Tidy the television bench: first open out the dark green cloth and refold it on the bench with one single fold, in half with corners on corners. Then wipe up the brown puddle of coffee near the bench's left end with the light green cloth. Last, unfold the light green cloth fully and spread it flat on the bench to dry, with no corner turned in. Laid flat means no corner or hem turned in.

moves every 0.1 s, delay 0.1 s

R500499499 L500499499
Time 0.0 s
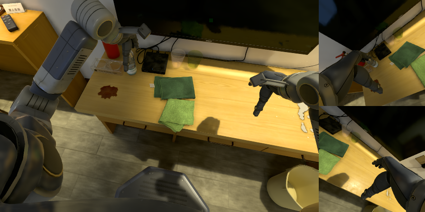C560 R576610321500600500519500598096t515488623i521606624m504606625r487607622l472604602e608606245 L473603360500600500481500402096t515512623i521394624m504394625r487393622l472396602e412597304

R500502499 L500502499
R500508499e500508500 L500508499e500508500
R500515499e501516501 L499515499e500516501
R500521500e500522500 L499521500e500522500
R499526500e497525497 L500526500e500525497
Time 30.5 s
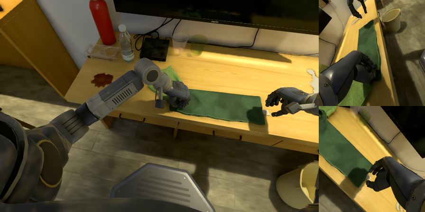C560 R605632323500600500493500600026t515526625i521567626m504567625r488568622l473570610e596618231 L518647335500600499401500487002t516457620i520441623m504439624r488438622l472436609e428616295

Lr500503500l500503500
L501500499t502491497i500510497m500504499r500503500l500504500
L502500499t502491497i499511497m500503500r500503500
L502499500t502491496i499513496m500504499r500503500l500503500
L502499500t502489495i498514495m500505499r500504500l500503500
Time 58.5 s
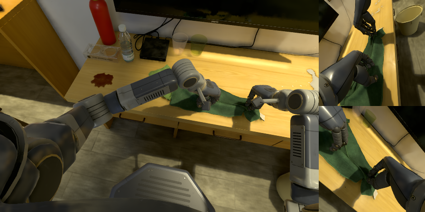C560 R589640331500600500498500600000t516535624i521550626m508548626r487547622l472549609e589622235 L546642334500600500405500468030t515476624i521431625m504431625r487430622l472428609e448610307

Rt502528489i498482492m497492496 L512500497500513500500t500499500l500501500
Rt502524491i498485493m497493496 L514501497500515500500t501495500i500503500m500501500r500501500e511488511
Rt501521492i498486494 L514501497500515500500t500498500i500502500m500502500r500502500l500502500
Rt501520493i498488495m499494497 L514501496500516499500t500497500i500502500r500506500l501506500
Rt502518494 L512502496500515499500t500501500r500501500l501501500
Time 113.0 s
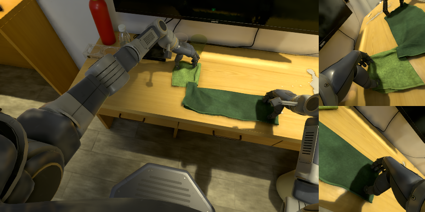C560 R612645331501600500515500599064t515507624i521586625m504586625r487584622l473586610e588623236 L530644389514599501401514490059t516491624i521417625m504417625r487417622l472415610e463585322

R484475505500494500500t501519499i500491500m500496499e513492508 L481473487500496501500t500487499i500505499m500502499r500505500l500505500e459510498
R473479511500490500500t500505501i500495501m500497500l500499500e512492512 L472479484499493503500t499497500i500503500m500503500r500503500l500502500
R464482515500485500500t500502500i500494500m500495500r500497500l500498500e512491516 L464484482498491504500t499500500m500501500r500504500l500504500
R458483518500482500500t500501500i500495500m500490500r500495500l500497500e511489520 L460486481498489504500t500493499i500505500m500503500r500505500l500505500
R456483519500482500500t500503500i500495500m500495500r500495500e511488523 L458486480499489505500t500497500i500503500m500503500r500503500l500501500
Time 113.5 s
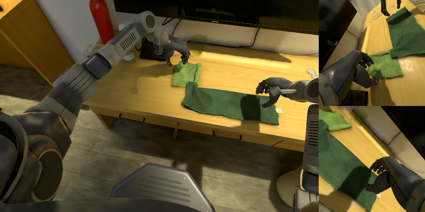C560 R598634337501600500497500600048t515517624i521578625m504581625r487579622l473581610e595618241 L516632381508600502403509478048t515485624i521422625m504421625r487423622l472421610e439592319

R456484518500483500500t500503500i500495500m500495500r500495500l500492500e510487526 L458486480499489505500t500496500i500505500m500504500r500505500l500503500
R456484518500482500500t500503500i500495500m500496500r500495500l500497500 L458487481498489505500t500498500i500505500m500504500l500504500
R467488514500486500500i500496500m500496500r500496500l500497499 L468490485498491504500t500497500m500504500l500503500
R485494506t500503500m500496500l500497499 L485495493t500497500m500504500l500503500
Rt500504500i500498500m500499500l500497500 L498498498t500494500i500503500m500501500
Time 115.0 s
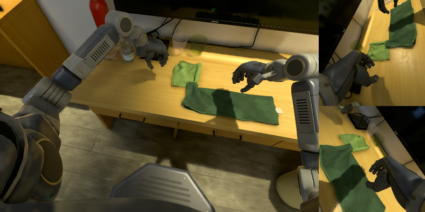C560 R577626346501600500467500595031t515524625i521570625m504570625r487571622l473572609e600611255 L496626372500600500409500459031t515476624i521431625m504430625r487429622l472428610e420596310

R516504489500504500500t501506499i500498500m500499500 L515504486500499500500t500495500i500503500m500501500
R529509479500507500500t500504500i500497500m500496500r500497500l500497500 L528508474500498500500t500498500m500502500r500504500l500503500
R535511475501508500500t500506499m500498500r500497500l500497500 L534510468500497500500i500501500m500500501l500503500e509510497
R536510475501508500500t501513496i500493498m500496498r500496500l500495500 L535511467500497500500t500492498i500505499m500503499r500504500l500505500
R536510475500508500500t500499500i500497500m500499500 L534511468500497500500t500499500i500503500m500503500
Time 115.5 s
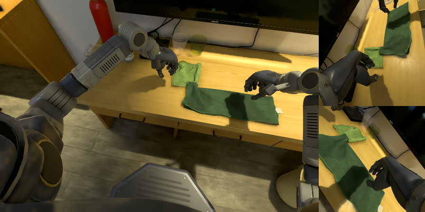C560 R590630337500600501478499597021t515531624i521567625m504567625r487566622l472569609e598616246 L508630361500600500410500456026t515473624i521434625m504432625r487434622l472432610e422600309

R535511475499509500500t500504499i500497500m500498500r500496500l500496500e494507477 L534511468500497500500t500498501i500504500m500505500r500504500l500504500
R533512476499509500500t499496502i500500501r500497500l500497500 L532511470500497500500i500503501
R532513479500508500500t500500501i500497500m500496500 L530513472t500497500m500505500
R526516483t500502500m500499500r500499500 L525516477500499499500i500501500m500501500
R520518488t502516494i499491497m500495498 L518518483t501488497i500506498m500503499
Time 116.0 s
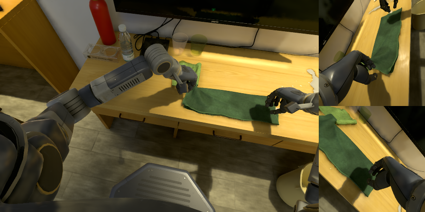C560 R609637325500600501493499600014t515533624i521562625m504563625r488562622l472563609e593620234 L526637345500600500412500452015t515469624i521439626m504438625r487438622l472436610e431605308

R513518493t500502500i500499500m500499500 L512519489t500499500i500502500m500501500e506506496
R507517496t501507498i500497499m500498500 L507518494t500494499i500504499m500502500
R502515498t499491503i500503501m500500501 L503516498t499505502i500497501m500499501
R501512498t500499500i500499500 L500513498t499503501m500499500
R499507497t499492502i500503501 L498507495
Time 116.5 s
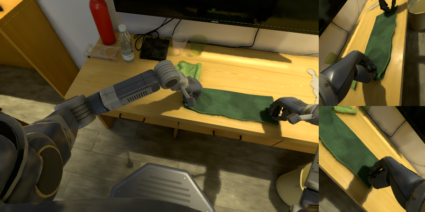C560 R614647322500600501493500600006t516538623i521558624m504561625r488561622l472563609e588623231 L531647341500600500412500452009t515464624i521442625m504439625r487438622l472436610e435609306

R499502495 L496502492
R499502493t499493502i500503501 L496502490t500503501
R498502493t500495502m500501501r500497500l500497500 L496502489t501504501i500499500m500501500
R498502493t500500501i501500500r500495500l500495500 L495502489500500501500t501505501i500498500
R498503493t500504499i500497499m500499500 L495502488m499501501
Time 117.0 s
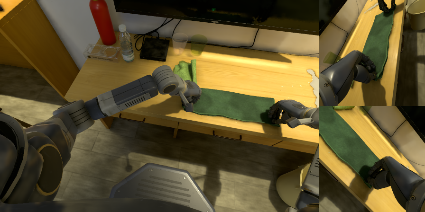C560 R614647319500600501493499600006t516538623i521560625m504560625r487559622l472560609e585624230 L530647337501600501412501452010t515465624i521440625m504439625r487438622l472436610e433612302

R498503492r500497500l500497500 L495502489t500505501
R498500493499500500500t500499500i500499500 L496500490t500506501
R498489496t500496501e506497498 L496489493
R496477501i500501500e515492501 L496477498t499507502i500498500m500498500
R488474511500495500500t500496501i500502500m500501500r500501500l500502500 L493475505500503500500t499503501i500499500
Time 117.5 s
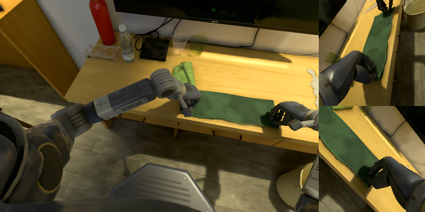C560 R613644317501600500493500600005t515539623i521558624m504559625r488556622l472557609e585624228 L528644333500600500412500452015t515469624i521438625m503440626r487438622l472436610e432613300

R478480521500489500500t500495502i500503501m500502501r500505500l500505500 L489481510500507500500t500499500i500499500m501498500r500498500l500498500
R469487529500485500500t500494501i500504501m500503500r500507500l500507500 L485488515500510500500
R464490534500483500500t500494501i500504501m500504501r500507500l500507500 L483493517500512500500t500499499i500499500m500498499r500498500l500498500
R462492536500482500500m500503500 L482495517500512500500i500499500e487487507
R462493536500482500500t500497500i500502500m500503500r500503500l500503500 L481494517500512500500t500502500i500498500m500498500r500498500l500498500
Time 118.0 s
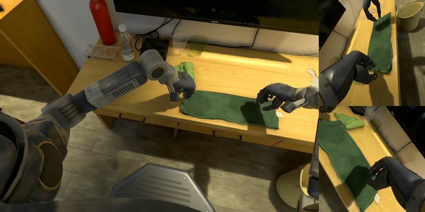C560 R598636332501600500469500595017t515531624i521563625m504563625r487563622l472565609e596618237 L521637340500600500406500467018t515470625i521437625m504437625r487436622l472434610e427607305

R462492536501483500500 L481494518500512500500
R462492536501483500500t500497500i500502500m500502500r500502500l500502500 L482495518500512500500t500502500i500498500m500498500r500498500l500498500
R462492537501482500500t500498500i500502500 L482495517500512500500m500498500
R463493537500482500500t500497500i500503500m500502500r500502500l500502500e502477544 L481494518500511500500t500502500i500498500m500497500r500498500l500498500
R463493536500483500500t500498500i500502500e497475545 L481495518500511500500i500498500
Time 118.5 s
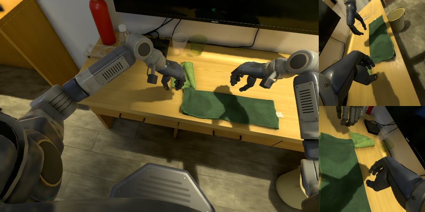C560 R577632352501600500438500579023t515528624i521566625m504566625r487566622l472568609e601608259 L511634349500600500401500489023t515472624i521434625m504434625r487434622l472432610e422601308

R465493533501484500500t500499500e491477542 L483495516500511500500m500499500
R478495520501490500500 L490496509500507500500
R493497505
R500499499
hold
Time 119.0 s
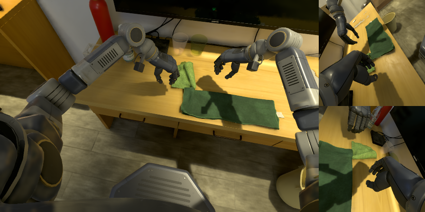C560 R565630363501600500425501566026t515526624i521567625m504567625r487567622l472569609e599599276 L505632355500600500400500502026t515473625i521433625m504433625r487433622l472431610e422597310

R498500500500502500500i500499500 L498500499i500501500
R485500508501510500500 L486499498500502498500
R471500516501518499500t500501500 L474498496500503497500m500501500
R464499518501522498500m500499500 L469498496500503497500e482504486
R463499519502523498500m499500500r500499500l500499500 L469498496500503497500t500498500m501500500r500501500l501501500e482503486
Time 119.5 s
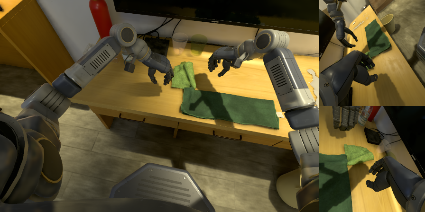C560 R557630368502600500438501579025t515527624i521566625m504567625r487567622l472569609e596600277 L498632354503600500400503505025t515473625i521434625m504433625r487433622l472431610e418599307

R464499520502523498500m500499500 L469498496500503497500t500499500m500501500e484504485
R465500520502523498500 L470499496499503497500e487504486
R465502519502523498500 L472499496499504497500e489503488
R465506519501523498500 L475499497500503497500e490502490
R465509520501523498500 L478499498500503497500
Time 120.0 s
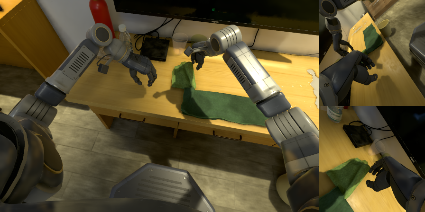C560 R537631379506600501477500597024t515527624i521566625m504566625r487567622l472569609e584598288 L482631352509600499401509511023t515472625i521434625m504434625r487433622l473432610e410601299

R465512520501523498500 L480499498499503498500
R466513520500523498500 L481499499499503498500
R469512518500521498500 L483499499500502498500
R481506510501513498500 L490500499500501499500
R494501502
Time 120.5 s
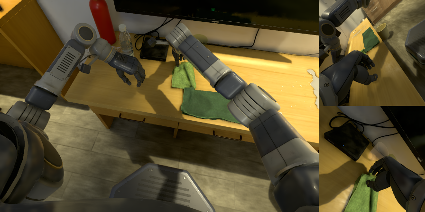C560 R519637390511599498518500598024t515527624i521566625m504566625r487567622l472569609e559590300 L472631351514599498402514515023t515472625i521434625m504434625r487433622l473432610e406602294

hold
hold
L500499499
hold
R501499499
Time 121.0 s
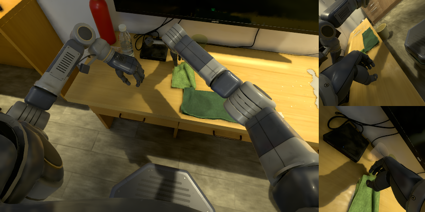C560 R519637390511599498519500598024t515527624i521566625m504566625r487567622l472569609e556589301 L471631351514599498402514515023t515472625i521434625m504434625r487433622l473432610e406602294

R502499498
hold
hold
hold
R501509500
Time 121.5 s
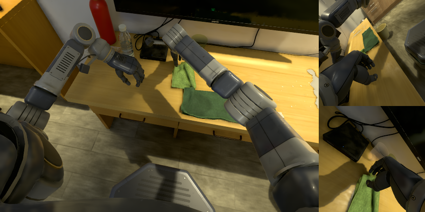C560 R519637390511599498519500598024t515527624i521566625m504566625r487567622l472569609e556589301 L471631351514599498402514515023t515472625i521434625m504434625r487433622l473432610e406602294

R502518501
R503520500
R502516500
R501513500
R501511499
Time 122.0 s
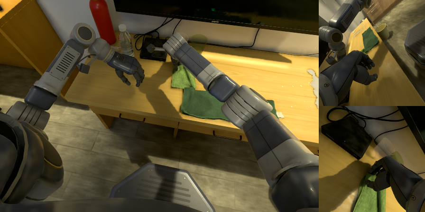C560 R520646391511599498519500598024t515527624i521566625m504566625r487567622l472569609e555591300 L471631351514599498402514515023t515472625i521434625m504434625r487433622l473432610e406602294

R501506499
R502506498t501501500
Rt501504500i500495500m500495500r500495500l501494500
hold
Rt501502500i500495500m500495500r500494500l500494500
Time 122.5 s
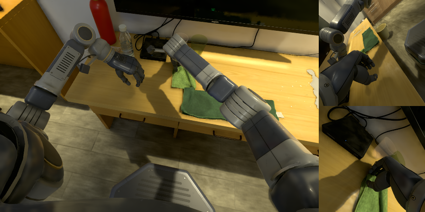C560 R520647391511599498519500598021t514527624i521564626m504564625r487564622l472565610e554592300 L471631352514599498402514515023t515472625i521434625m504434625r487433622l473432610e406602295

Rt502499500i500495500m500495500r500494500l500494500
Ri500495500m500495500r500494500l500494500
Ri500494500m500495500r500494500l500494500
Ri500494500m500495500r500494500l500494500
Ri500494500m500495500r500494500l500494500
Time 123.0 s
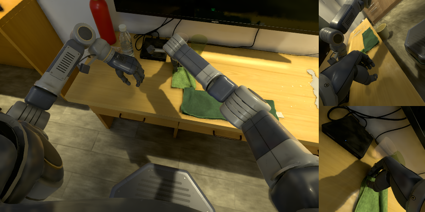C560 R520647391511599498519500598013t514527624i521555626m504555625r487554622l472555610e554592300 L471631352514599498402514515023t515472625i521434625m504434625r487433622l473432610e406602295

Ri500494499m500495500r500494499l500494499
Ri500493499m500495500r500495499
Rm500495500
Rt502509499i499496499m500498499
Rt503522495i498490496m500495497
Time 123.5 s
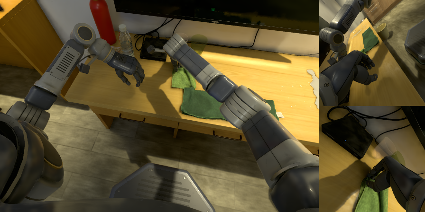C560 R520647391511599498519500598007t514527624i521548625m504549626r487548621l472549609e554592300 L471631352514599498402514515023t515472625i521434625m504434625r487433622l473432610e406602295

Rt505534488i498484492m501493495
Rt505533487i499483492m501492496
Rt506532487
Ri498482491m500491495
Rt506532486m500490495
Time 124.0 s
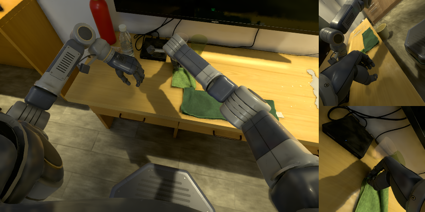C560 R520647391511599498519500598000t513533624i520547625m505548625r487548621l472549609e554592300 L471631352514599498402514515023t515472625i521434625m504434625r487433622l473432610e406602295

hold
Rt505533486m501490495
hold
hold
R502498499500497500500 L507500502500501499500
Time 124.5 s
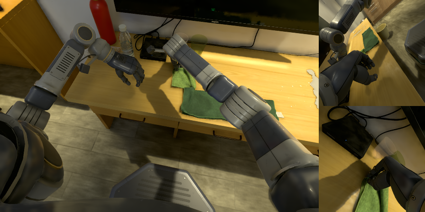C560 R520647391511599498519500598000t513533624i522547625m504548625r487548621l472549609e554592300 L471631352514599498402514515023t515472625i521434625m504434625r487433622l473432610e406602295

R503492499500492500500e513499500 L514500505
R503489499501486500500 L516500506500500499500
R503488498502481501500 L515500505500500499500
R503491497503477502500 L515500504500501499500
R504494498503475502500t505532486 L515500505500501499500
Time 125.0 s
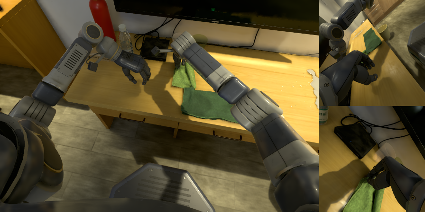C560 R521643390510599502495498600000t514534624i522548625m504548626r487547621l472549609e562593299 L478631354516599497403516516023t515472625i521434625m504434625r487433622l473432610e409602298

R504496498503474502500 L515500505500501498500
R504496498503473502500 L515500506
R504496497503473501500 L515500505500500499500
R504496498503473501500 L515500505500500499500
R504496498503473501500t504532486 L516500505500501498500e508495509
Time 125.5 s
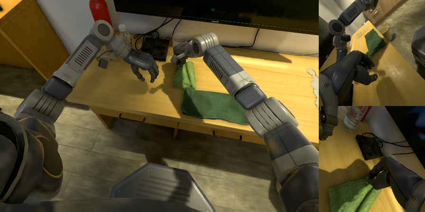C560 R522641390504599512447492585000t515535624i522548625m504548626r487547621l472549609e572596294 L487632358518598496403518518023t515472625i521434625m504434625r487433622l473432610e414601303

R505496499503473502500 L515500505
R505496498503472502500 L515501505
R503496498503474501500 L514500505500500499500
R501496499502484501500 L508500503
hold
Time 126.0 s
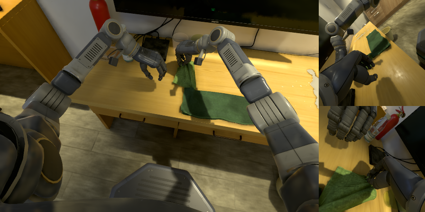C560 R524639390494598516415487550000t515536624i522549625m504548626r487547621l472549609e571593296 L494632361520598496404521518023t515472625i521434625m504434625r487433622l473432610e419599307

hold
hold
L518504505501500501500
L535509512501500503500
L539512513501501504500
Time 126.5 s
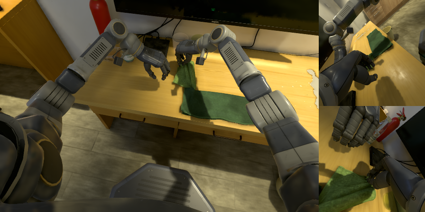C560 R524639390493598516414486548000t515536624i522549625m504548626r487547621l472549609e571592297 L500634363519598496404520519023t515472625i521434625m504434625r487433622l473432610e422599309

L535513512501500503500
L527515508
L519517505
L511517503e512499503
L506515501
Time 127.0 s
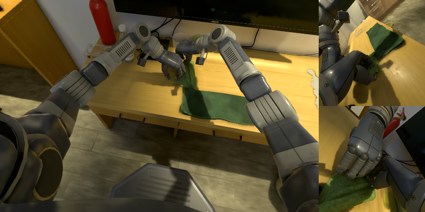C560 R524639390493598516414486548000t515536624i522549625m504548626r487547621l472549609e570592297 L515643368515599496403516519023t515472625i521434625m504434625r487433622l473432610e437596316

L502513500
L500512499
hold
L500505498
Lt500496500i500505500m500505500r500506500l500505500
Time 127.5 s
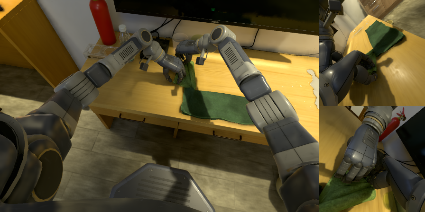C560 R524639390494598516414486549000t515536624i522549625m504548626r487547621l472549609e571593297 L516647369516599497403516519023t515472624i521434625m504434625r487433622l473432610e439597317

hold
Li500505500m500505500r500506500l500506500
L500505498t500496500i500505500m500505500r500506499l500506500
Lt500496500i500505500m500505500r500506499l500506500
Lt499496500i500505500m500505500r500506500l500506499
